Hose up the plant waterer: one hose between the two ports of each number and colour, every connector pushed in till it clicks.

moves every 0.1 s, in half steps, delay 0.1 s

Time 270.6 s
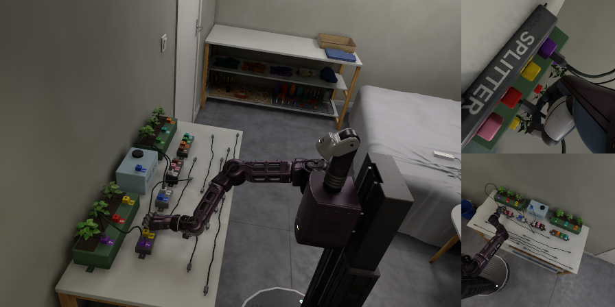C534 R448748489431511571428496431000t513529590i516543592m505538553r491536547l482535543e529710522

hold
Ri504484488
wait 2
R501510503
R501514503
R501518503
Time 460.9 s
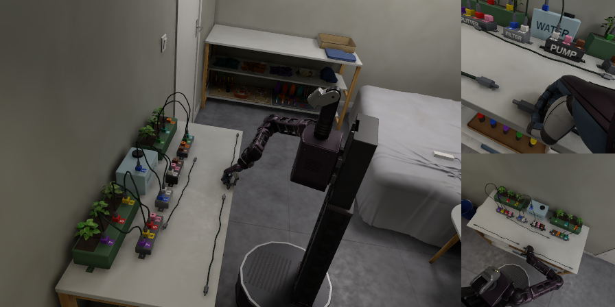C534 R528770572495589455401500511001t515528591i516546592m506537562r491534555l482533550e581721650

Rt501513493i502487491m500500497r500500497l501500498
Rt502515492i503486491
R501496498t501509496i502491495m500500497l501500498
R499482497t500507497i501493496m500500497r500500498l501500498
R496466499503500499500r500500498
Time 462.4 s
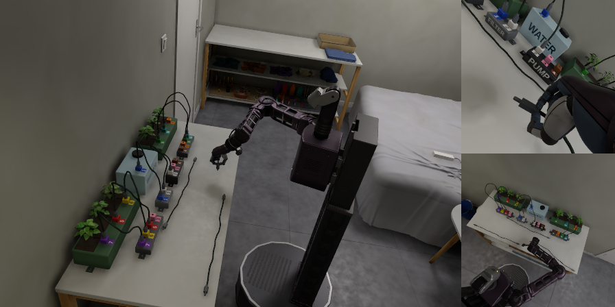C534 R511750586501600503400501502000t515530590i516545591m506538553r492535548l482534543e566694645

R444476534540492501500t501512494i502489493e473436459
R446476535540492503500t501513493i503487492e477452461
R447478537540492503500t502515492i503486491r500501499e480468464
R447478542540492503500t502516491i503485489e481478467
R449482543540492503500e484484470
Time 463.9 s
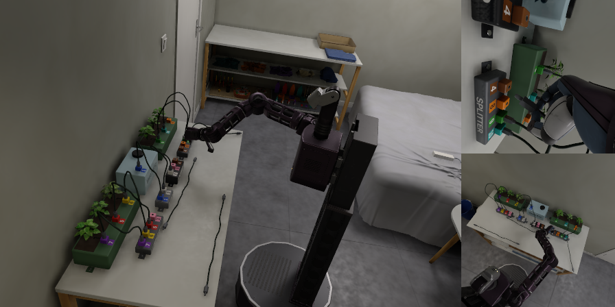C534 R473738625484549586402501482000t515530590i516544591m506538553r492536547l482535542e553683625

R466522545535492509500
R472520534529494507500
R479516526523494507500e502558501
R487510516516496504500t501514492i503486491e506552507
R494508515509498504500t501512494i502488493e503534503
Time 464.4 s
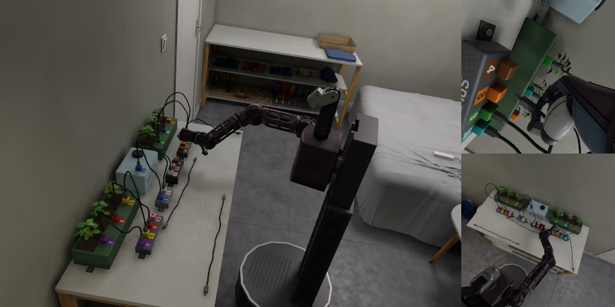C534 R465742635477524594403500477000t515530590i516544591m506538553r492536547l482535542e552697624

R496502505506498502500t501511494i502489493e499514497
Rt500507497i501492496
Rt500508497
hold
hold
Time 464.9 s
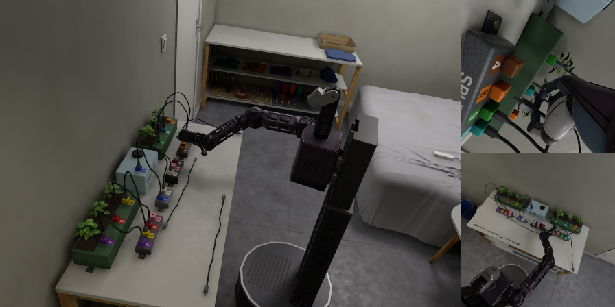C534 R464743637476521595403500476000t515530590i519544592m506538553r492536547l482535542e552701624

hold
hold
hold
hold
hold
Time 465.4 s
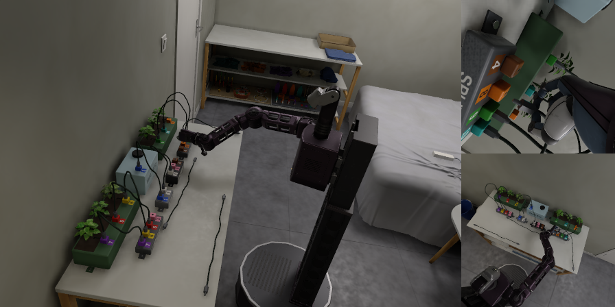C534 R464743637476521595403500476000t514530591i520544592m506538553r492536547l482535542e552701624

hold
hold
hold
hold
hold
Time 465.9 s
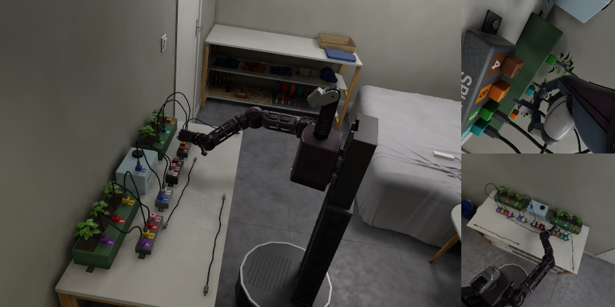C534 R464743637476521595403500476000t514530591i520544592m506538553r492536547l482535542e552701624

hold
R499500504502492511500
R495502509504482523500
R494506510503480527500t502510495i498492494
R495508509502482522500t501509496i497492495
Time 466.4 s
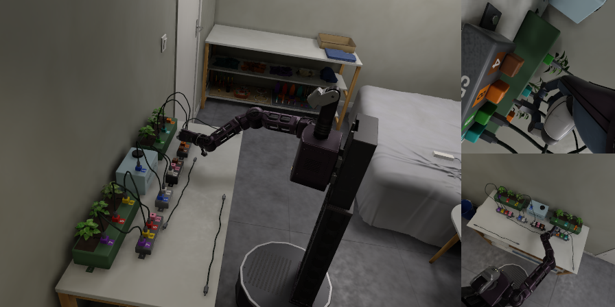C534 R463743638467517593405491469000t514530591i520544592m506538553r492536547l482535542e554703626

R496508505502486518500
R497506503502490511500
R499504502i497493495
R500500500501498503500
hold
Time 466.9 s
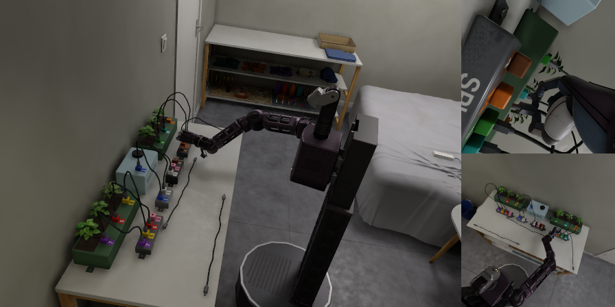C534 R462745639458512590410481460000t513530590i522543592m506538553r492536547l482535542e556707629

hold
hold
hold
hold
hold
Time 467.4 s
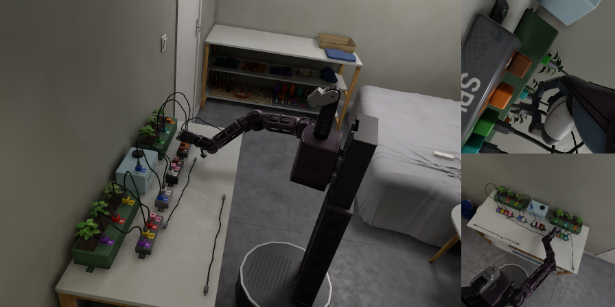C534 R462745639457512590410481460000t513530590i521543592m506538553r492536547l482535542e556707629

hold
hold
hold
hold
hold
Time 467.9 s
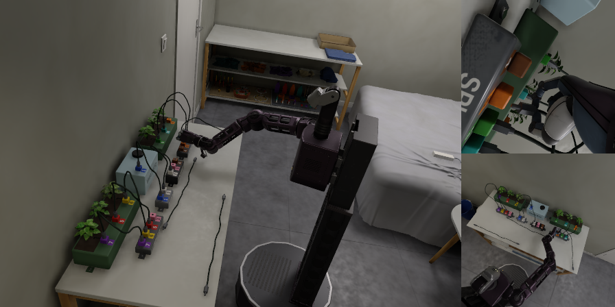C534 R462745639457512590410481460000t513530590i521543592m506538553r492536547l482535542e556707629

hold
hold
R498500495
R493502491
R493502491
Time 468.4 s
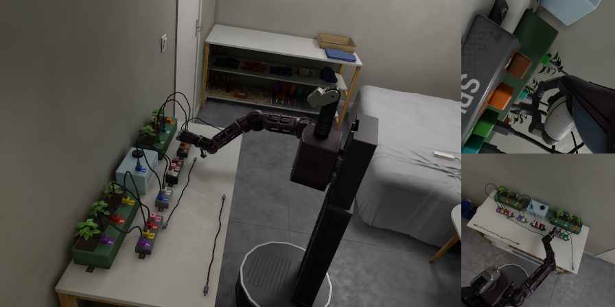C534 R461745639457512590410481460000t513530590i521543592m506538553r492536547l482535542e556707628

R496502494
hold
hold
R501498498
hold
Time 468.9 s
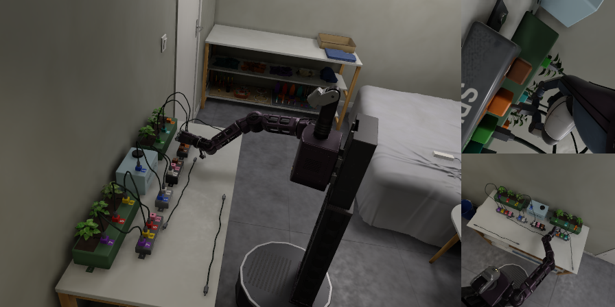C534 R460746638457512590410481460000t513530590i521543592m506538553r492536547l482535542e555708627

hold
hold
hold
hold
hold
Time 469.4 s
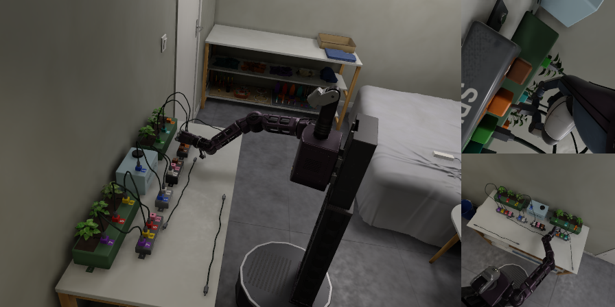C534 R460746638457512590410481460000t513530590i521543592m506538553r492536547l482535542e555708627

R501500498
R501504496
R501506496
R501504496
R501502498e502510501
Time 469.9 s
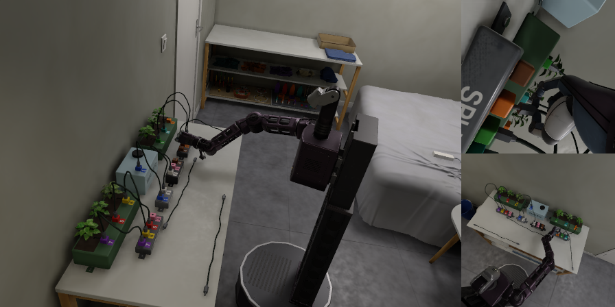C534 R460747638457512590410481460000t513530590i521543592m506538553r492536547l482535542e555709626

R501502498e502512501
Re502508501
hold
hold
hold
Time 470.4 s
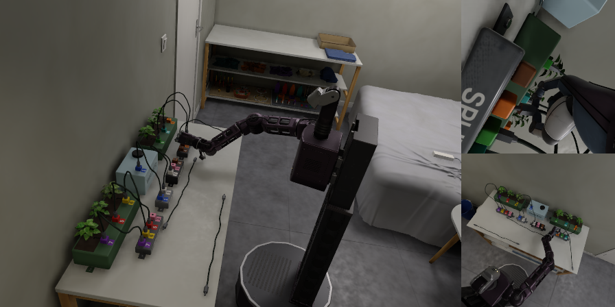C534 R460747638457512590410481460000t513530590i521543592m506538553r492536547l482535542e555710626

R505502498499500497500
R507502498t503509496i496493496
R508502497497500497500t503511495i496492495
R507502498498498495500t504512493i497490493
R509502499498498495500t504514492i499487491
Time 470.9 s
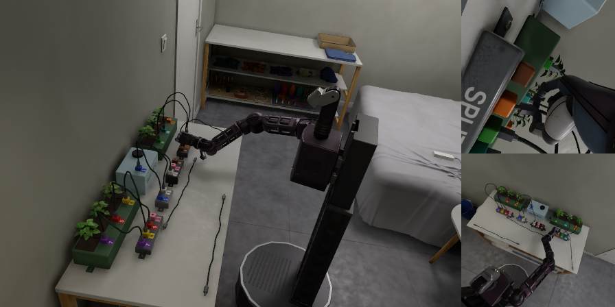C534 R461747638458513590410482460000t512531590i520544592m506538553r492536547l482535542e556710627

R509502499t505515491i502485489
R508502497497500497500t505516490i503483488
R508504497498500495500
hold
hold
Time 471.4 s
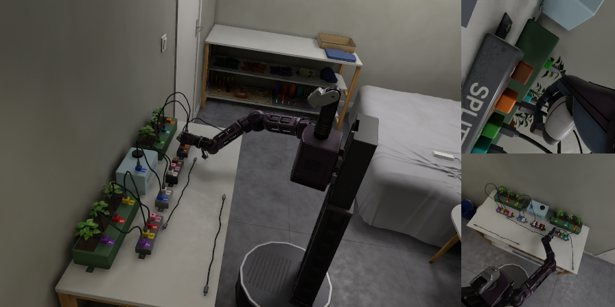C534 R463747638458517589410484460000t512531590i516545592m506538553r492536547l482535542e557708630

hold
hold
R504504501500500496500
R504504501499498491500
R506504502498498489500
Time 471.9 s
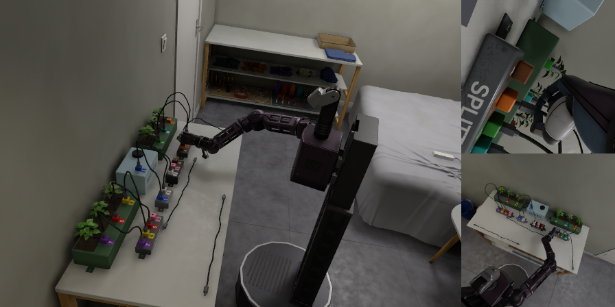C534 R463747638458518589409486460000t512531590i516545592m506538553r492536547l482535542e557708630

R504506500497498490500
R504506500498500493500
R504508501498500493500
R502510501
R502512501
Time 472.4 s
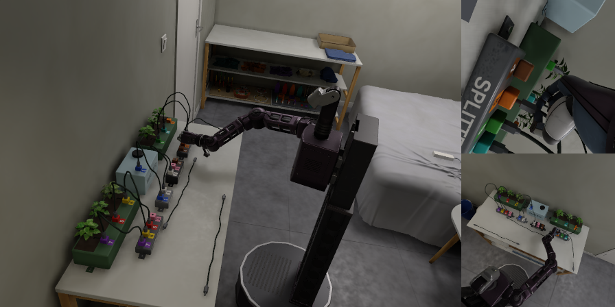C534 R463748638458522588409490460000t512531590i516545592m506538553r492536547l482535542e557706632

hold
hold
R503506499
hold
hold
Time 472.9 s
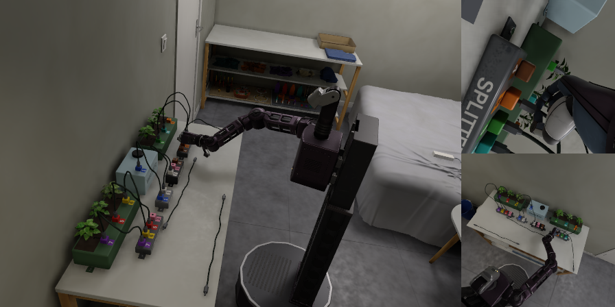C534 R463748638458523588409491459000t512531590i516545592m506538553r492536547l482535542e557706631

hold
hold
hold
R504512500
R504516500
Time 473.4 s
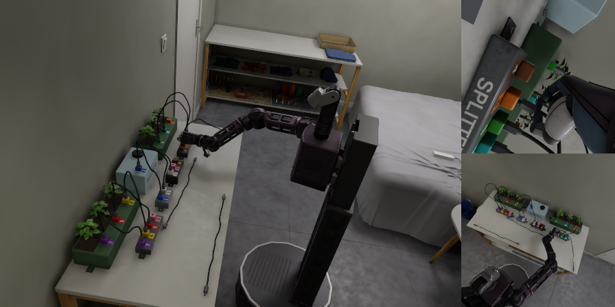C534 R463748638458523588409491459000t512531590i516545592m506538553r492536547l482535542e557706632

R504520501
R504524501
R503526499
R503530499
hold
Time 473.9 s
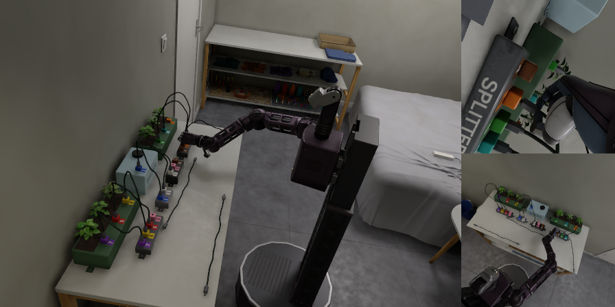C534 R464749639459522588409490460000t512531590i516545592m506538553r492536547l482535542e557707631

R503532499
R502526501
hold
hold
hold
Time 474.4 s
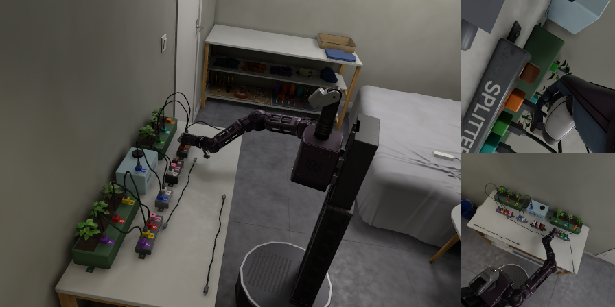C534 R464750638458522588409490460000t512532590i516545593m506538553r492536547l482535542e557708631

hold
R502514501
R501504498
R501498498
R501494498
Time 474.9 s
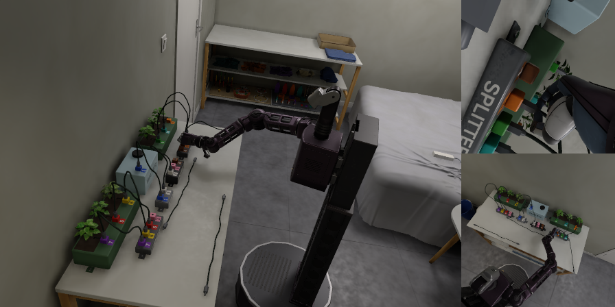C534 R464750638459523588409491460000t512532590i516545593m506538553r492536547l482535542e557707631

hold
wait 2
Rt504514492i503485489m500500501r500500501l500500501
Rt503505498i501496495m500499504r499500503l501498502
Rt502494501i499508499m499501506r500499505l501497504
Rt501489502i498513499m499499508r500498505l501498506
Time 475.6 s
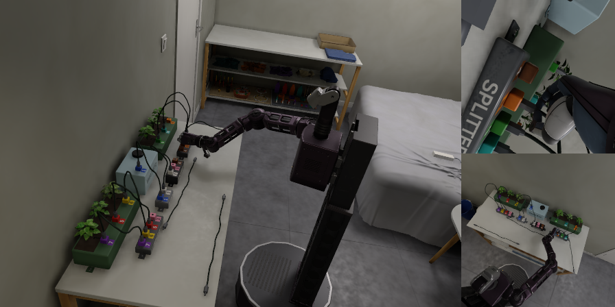C534 R464749638459523588409491459000t514531590i516546592m506537555r492536548l482534544e557707632

Rt500488502i498513499m500499506r500499503
Rt500492500i499508500
Rt500498499i500502500m500500502r500500502
Rl500500501
R504496491l500500501
R510492480r500500501
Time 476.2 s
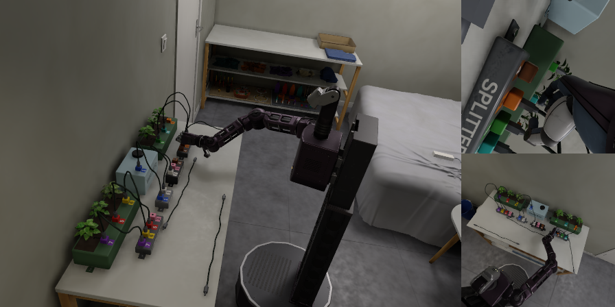C534 R464749638459523588409491459015t514520591i514559591m505536562r492535553l482533549e558707632

R516486470498498499500r500500501
R522480466494496498500
R527472463488490493500r500499501e510466525
R533466464481484488500e520450538
R540462464474480484500
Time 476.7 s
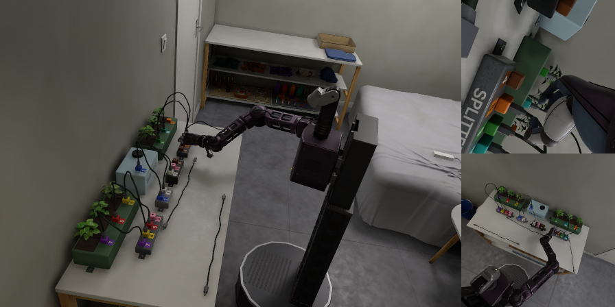C534 R467746632457526586410491458014t514521590i514558591m505537563r492534555l482533550e559703635

R546464464471478480500
R552468464471476480500
R560474467471476480500
R565482471472476478500
R568490475473476477500e551456539
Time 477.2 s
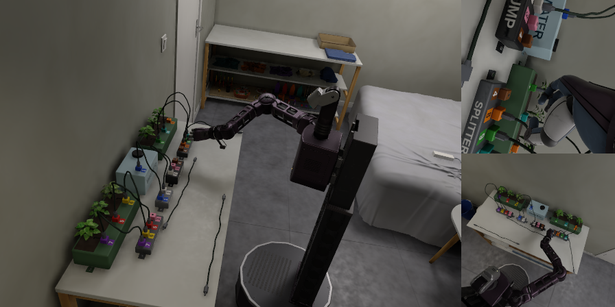C534 R479738623448553567419493442014t514521590i514558591m505537563r492534555l482533550e569690647

R569496477473476475500e551456535
R568498479476478474500
R567498481477478472500
R567500481477476472500
R567500481477476472500
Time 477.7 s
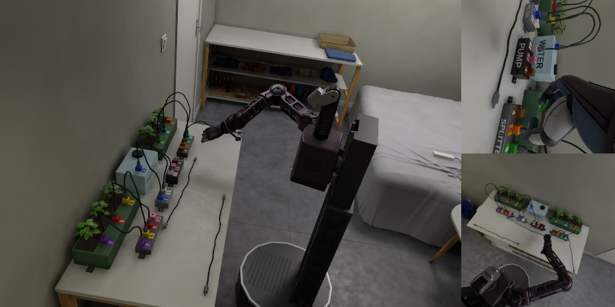C534 R497738616451576542431495428014t514521590i515558591m505537563r492534555l482533550e581680655

R570500480479478471500e534458507
R570498480480478469500e535470509
R567500481482478469500e534490513
R566498480482478469500e530508516
R566500478483478468500
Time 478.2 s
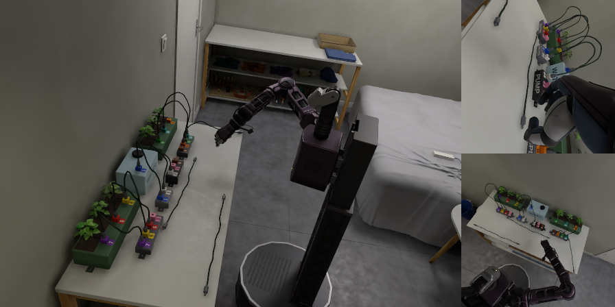C534 R514738611466592519445497416014t514521590i515558591m505537563r492534555l482533550e590672658

R569500477483476466500
R569500477485476466500
R571500478486476465500
R568500479488478465500
R560500483491480469500e503510503
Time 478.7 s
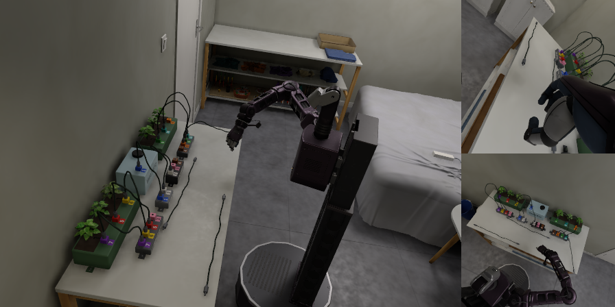C534 R530739606488599503460498408014t514521590i515558591m505537563r492534555l482533550e596678662

R549500485493484474500e498502499
R530500488496490483500
R515500495
R503500497
R501500498501500498500
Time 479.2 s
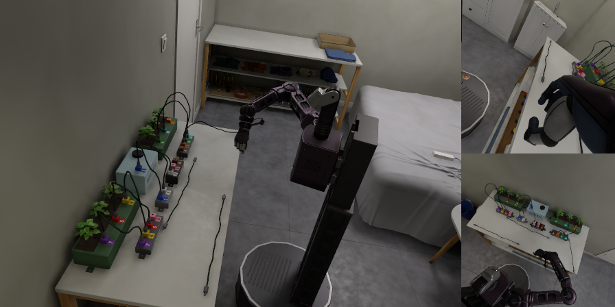C534 R543739603510599496473499404014t514521590i515558591m505537563r492534555l482533550e596679662

hold
hold
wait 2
R499502497
hold
hold
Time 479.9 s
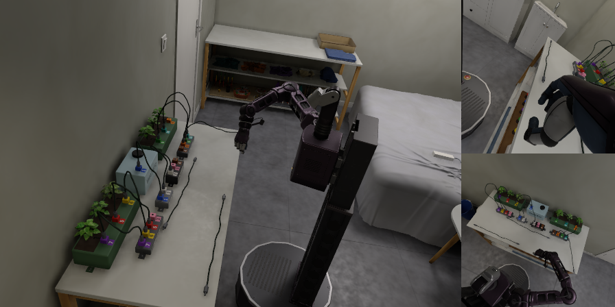C534 R543739603511599496473499404014t514521590i515558591m505537563r492534555l482533550e596679662

hold
hold
B500496502
B501490506
B502483511
B503477515
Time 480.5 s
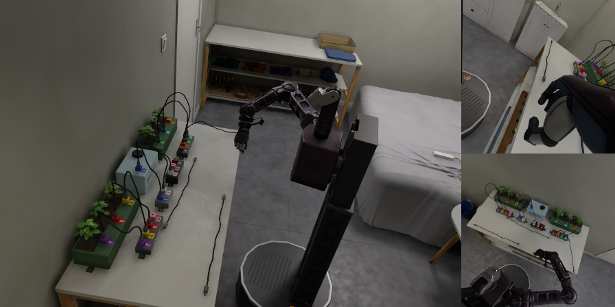C534 R543739604511599496474499403014t514521590i515558591m505537563r492534555l482533550e595679664

B504470519
R500500500 B505463522
B505458526
B506452530
B507448533
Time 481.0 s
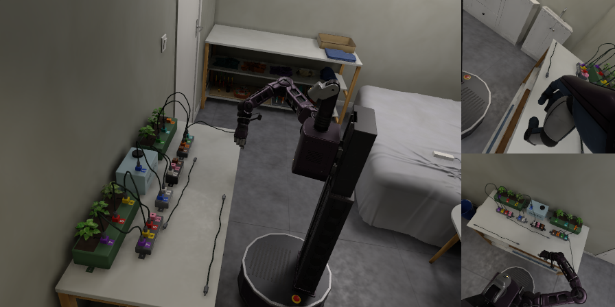C534 R543739615511599497482499402014t514521590i515558591m505537563r492534555l482533550e591679678

B508443536
B508440538
B509437540
B509434541
B509434541
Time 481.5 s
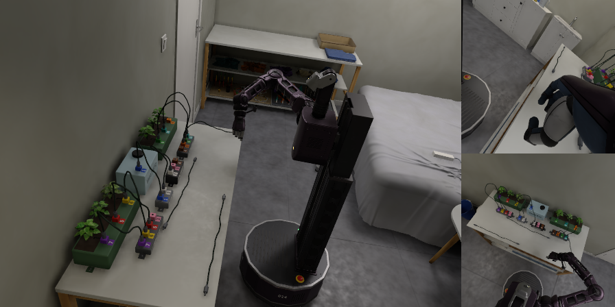C534 R540739634511599499495499400014t514521590i515558591m505537563r492534555l482533550e579679702

B510432542
B510432543
B510432543
B509434542
B509435540
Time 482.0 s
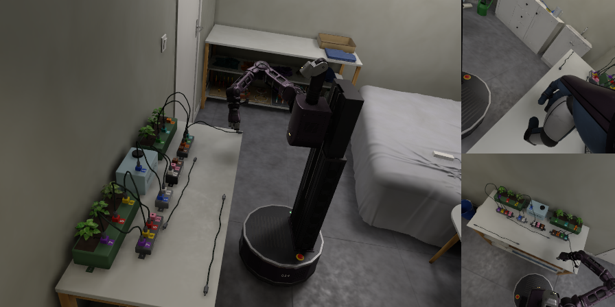C534 R534739654511599500509499400014t514521590i515558591m505537563r492534555l482533550e562679728

B509439538
B509442537
B508446534
B506451530
B505457527
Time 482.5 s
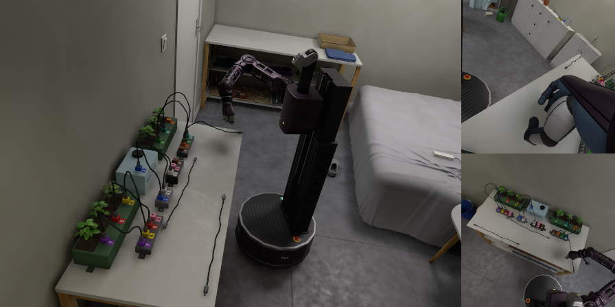C534 R525739673511599502524499403014t514521590i515558591m505537563r492534555l482533550e543679749

B505462524
B504468520
B503474516
B502481512
B501489507
